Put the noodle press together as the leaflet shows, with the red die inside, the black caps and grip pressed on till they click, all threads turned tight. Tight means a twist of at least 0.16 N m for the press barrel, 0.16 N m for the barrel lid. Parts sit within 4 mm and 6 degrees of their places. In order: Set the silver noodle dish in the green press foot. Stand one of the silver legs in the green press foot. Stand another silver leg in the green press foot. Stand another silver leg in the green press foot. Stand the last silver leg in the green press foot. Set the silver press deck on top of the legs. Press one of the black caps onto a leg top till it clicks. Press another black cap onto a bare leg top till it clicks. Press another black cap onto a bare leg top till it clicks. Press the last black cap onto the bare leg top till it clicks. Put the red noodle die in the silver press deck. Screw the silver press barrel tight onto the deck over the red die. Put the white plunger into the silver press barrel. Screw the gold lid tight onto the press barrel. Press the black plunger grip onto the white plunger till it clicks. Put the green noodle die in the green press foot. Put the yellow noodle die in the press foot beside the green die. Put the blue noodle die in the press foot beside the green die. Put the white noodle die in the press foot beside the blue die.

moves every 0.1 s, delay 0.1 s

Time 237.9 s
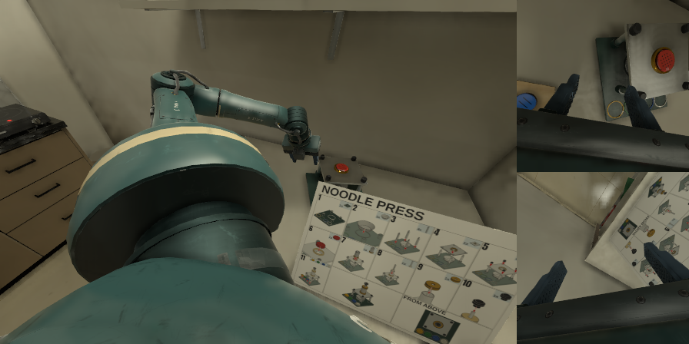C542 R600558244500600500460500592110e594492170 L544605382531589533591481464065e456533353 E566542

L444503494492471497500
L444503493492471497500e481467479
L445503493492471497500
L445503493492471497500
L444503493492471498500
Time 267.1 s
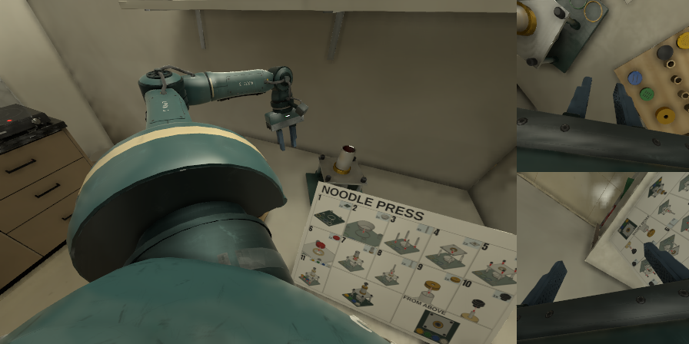C542 R600558244500600500460500592110e594492170 L527591382522597486409515461032e451533351 E566542

L449505498495485496500
L449506498494485496500
L449506498494484496500
L449505499495484495500
L449505499495485495500
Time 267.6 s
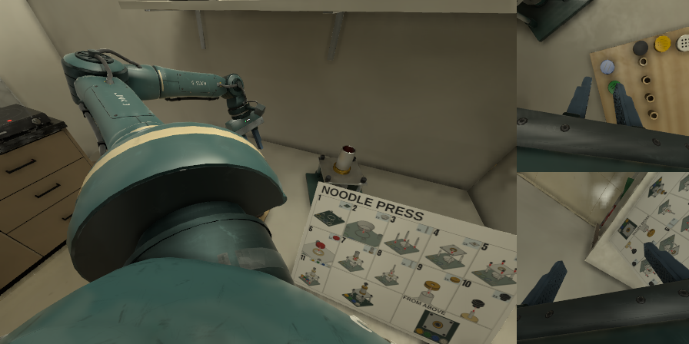C542 R600559244500600500460500592110e594492170 L499594381534593485426517435032e432523335 E566542

L449505499494485496500
L449505499494485496500e482503476
L449505499494485496500e483506476
L449505499494484496500
L449505499495484496500
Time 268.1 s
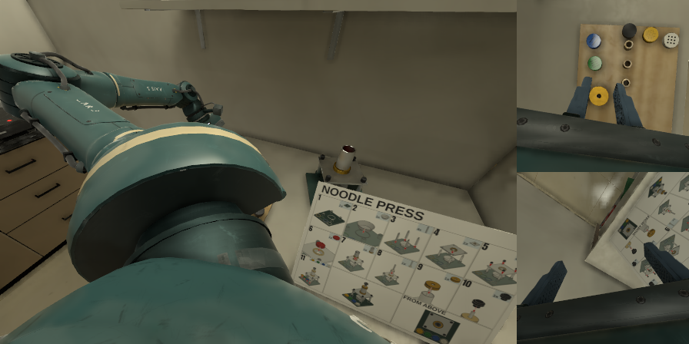C542 R600558244500600500460500592110e594492170 L472596381546588488449515415032e421523321 E566542

L449505499495485496500
L449505499495485495500
L449505499494485495500
L449505500494484496500
L449505500494484496500
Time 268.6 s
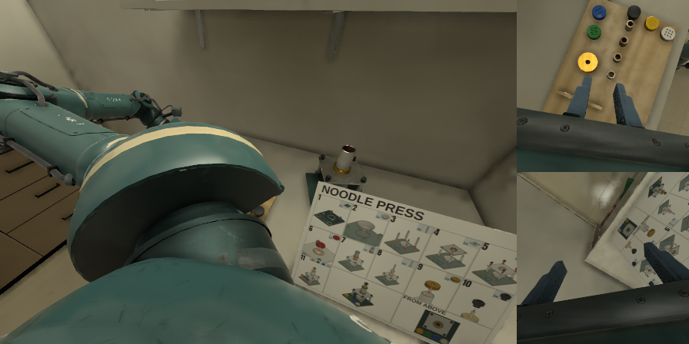C542 R600558244500600500460500592110e594492170 L444599380557582494477509403032e416527313 E566542

L452506500495484496500
L457507500495485496500
L464509500495488497500
L472511500497491498500
L481512500
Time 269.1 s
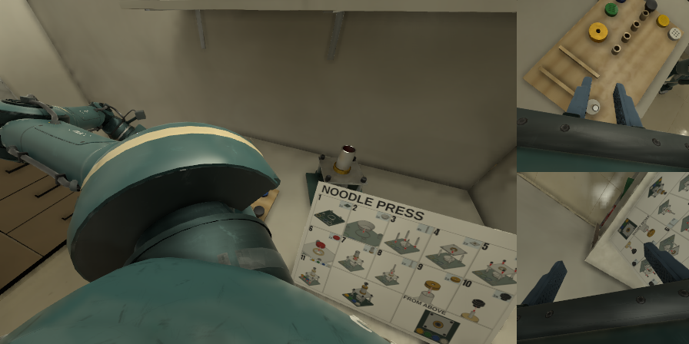C542 R600558244500600500460500592110e594492170 L420602380563578503505499400032e416536314 E566542

L488512500
L495508500
hold
hold
hold
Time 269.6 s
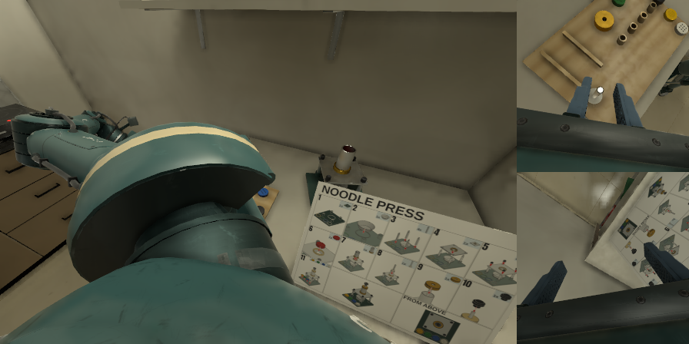C542 R600558244500600500460500592110e594492170 L414607380563577505509499400032e417541317 E566542

L499508500
L499516500
L500522500
L500523500
L500520500500499500500
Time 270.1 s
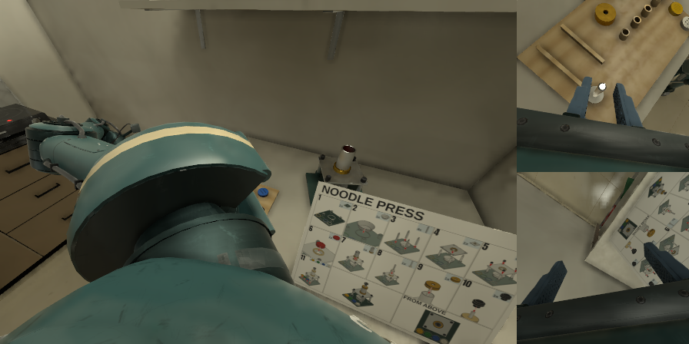C542 R600558244500600500460500592110e594492170 L414614380563577505509499400032e418545318 E566542

L500514500
L500507500
hold
hold
L500500500500500500468
hold
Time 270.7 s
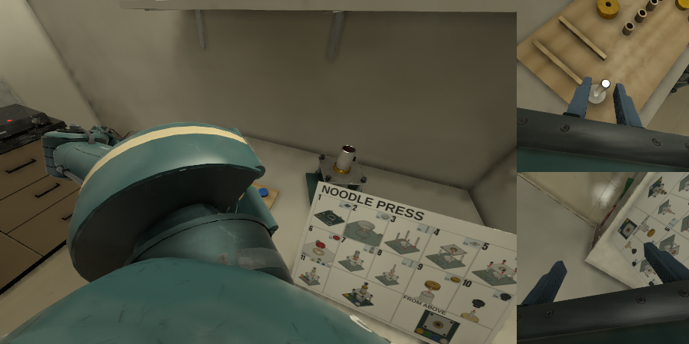C542 R600558244500600500460500592110e594492170 L414619380563577505510499401032e419550319 E566542

hold
hold
hold
hold
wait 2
L503491502
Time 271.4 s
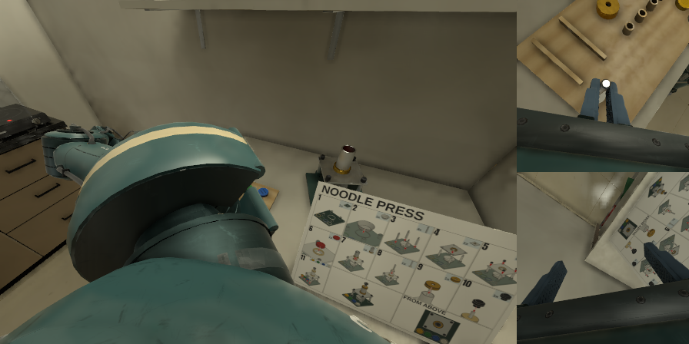C542 R600558244500600500460500592110e594492170 L414619380564577505510499401011e419550319 E566542

L509482504
L523478509500501500500
L537479515
L544482519500502499500
L546484519
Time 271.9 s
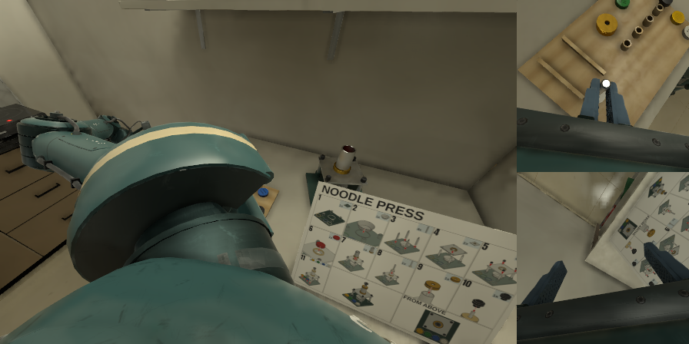C542 R600558244500600500460500592110e594492170 L423611384563577505509499400011e417542317 E566542

L547485519500502500500
L547485519
L547485519500501500500
L547485520500501499500
L546485519500502499500
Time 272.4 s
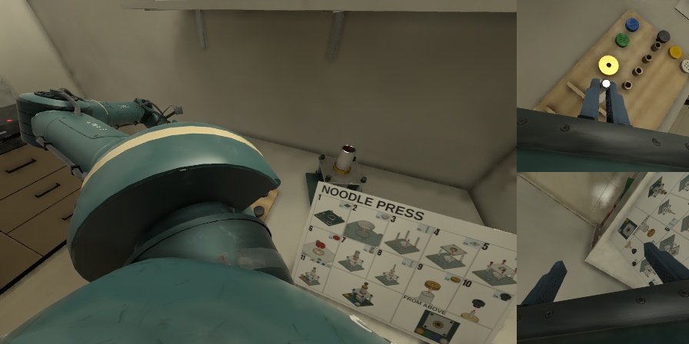C542 R600558244500600500460500592110e594492170 L448603394563577503506498400011e420534322 E566542

L546485519
L547486519500501500500
L547486519501501500500
L547485519501502500500
L547485518
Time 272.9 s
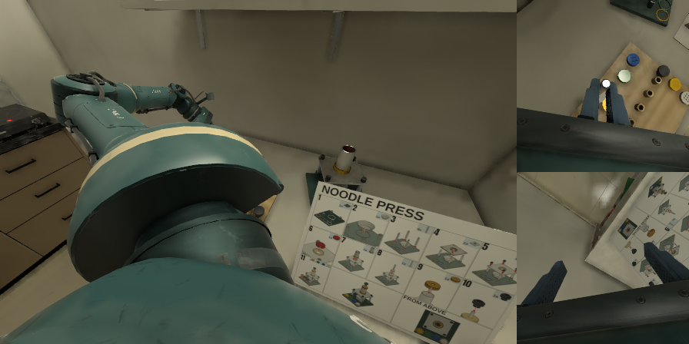C542 R600558244500600500460500592110e594492170 L474595405564577501504499400011e428531333 E566542

L547485516500501499500
L547485515500501499500
L548485514500502500500
L549486512
L549485510500502500500
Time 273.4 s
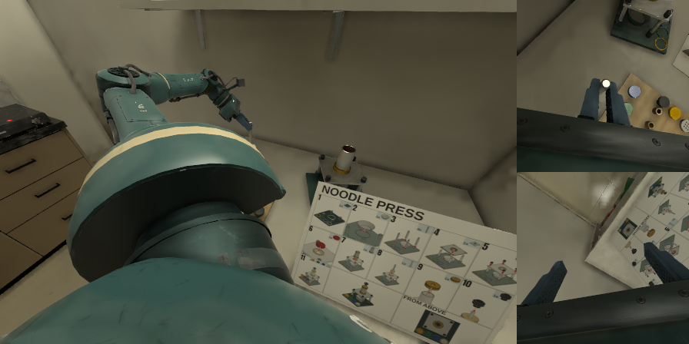C542 R600558244500600500460500592110e594492170 L499587413564577499500498400011e440532344 E566542

L549485508
L550485505501501499500
L550485502501501499500
L550484499500501499500
L550484495500501500500
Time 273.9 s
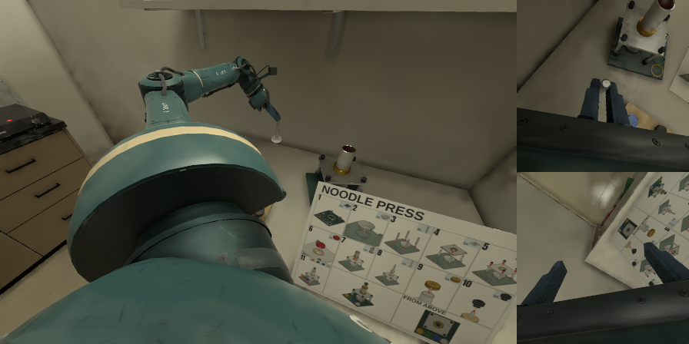C542 R600558244500600500460500592110e594492170 L526580417564577498498499400011e455536352 E566542

L549485490500501500500
L548485484
L545486479500501499500e517500506
L543487474500502499500e515499505
L541488470e513499504
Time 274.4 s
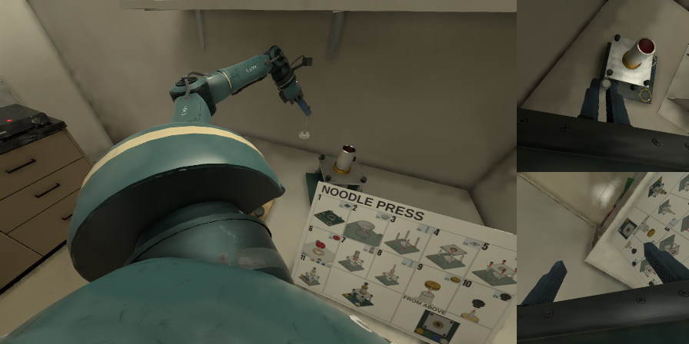C542 R600559244500600500460500592110e594492170 L553572410564577496496499400011e468539357 E566542

L541488468500501500500e513500503
L540488467500501500500e516499503
L538490468500502500500e519500503
L535493471e518499503
L530497475
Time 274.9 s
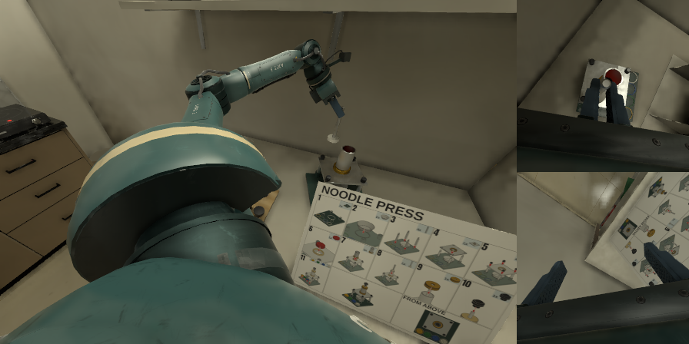C542 R600559244500600500460500592110e594492170 L574566394564577495493499400011e476539358 E566542

L521502483
L512506490
L505505495
hold
hold
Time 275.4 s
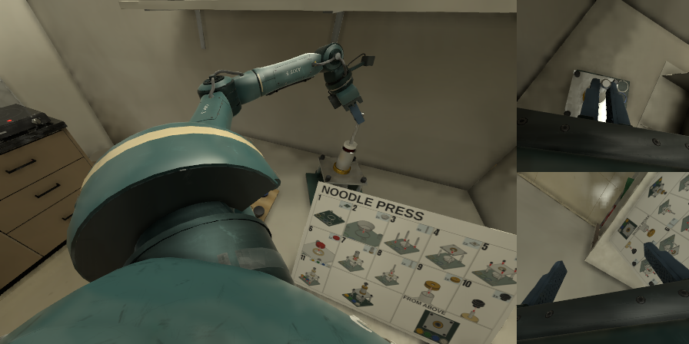C542 R600558244500600500460500592110e594492170 L585567385564577494492499400011e482539359 E566542

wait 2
L500501501
L500503501
L500505500500501500500
L500506500
L499506500
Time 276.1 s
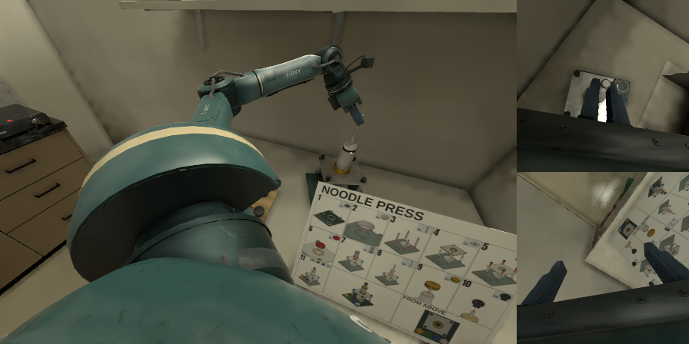C542 R600558244500600500460500592110e594492170 L585568385564577494492499400011e482539359 E566542

L499506500
L500506500
L500506500
L500505500
L500505500
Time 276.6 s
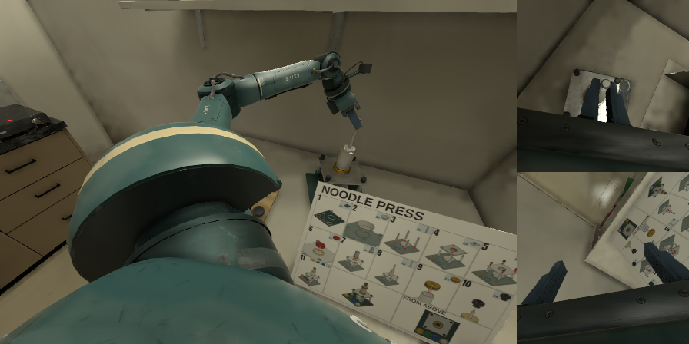C542 R600558244500600500460500592110e594492170 L585572385564577494492499400011e481540359 E566542

L500506500
L500506500
L500505500
L500505499
L500505499
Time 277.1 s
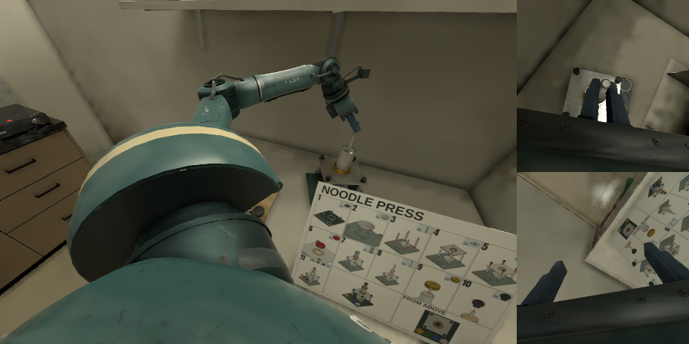C542 R600558244500600500460500592110e594492170 L585575385564577494492499400011e481541359 E566542

L499505500
L499505500
L500506500
L500506500
L500505500
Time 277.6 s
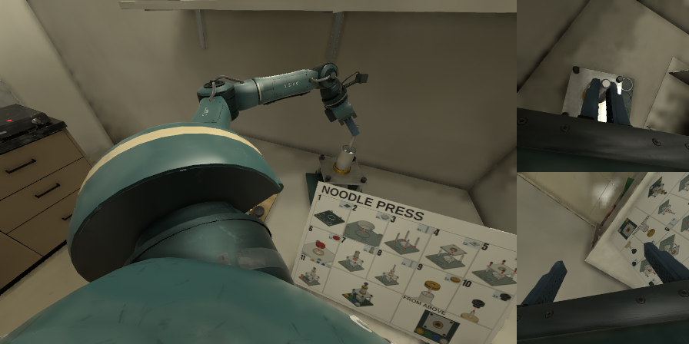C542 R600558244500600500460500592110e594492170 L584578385564577494492499400011e481541359 E566542

L500505499
L500506499
L500506500
L500505500
L500505500
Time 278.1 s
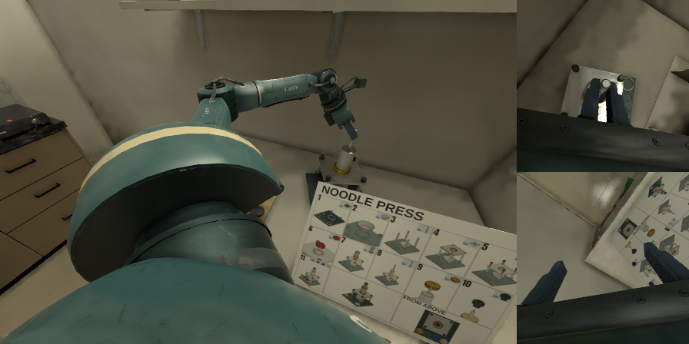C542 R600558244500600500460500592110e594492170 L585581385564577494492499400011e480542359 E566542

L500505500
L500505500
L500506500
L500506500
L500505500
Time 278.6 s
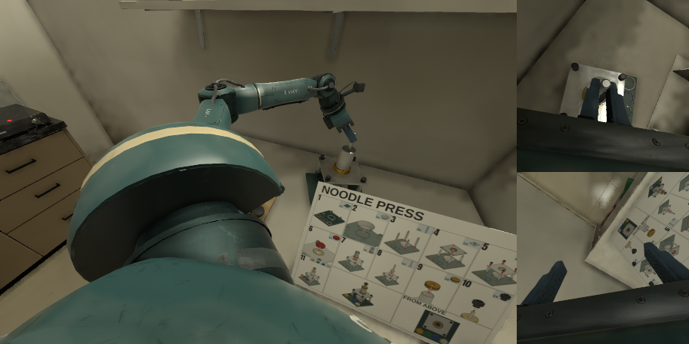C542 R600558244500600500460500592110e594492170 L585584385564577494492499400011e481543359 E566542

L500505500
L500505500
L499506500
L499506500
L500505500
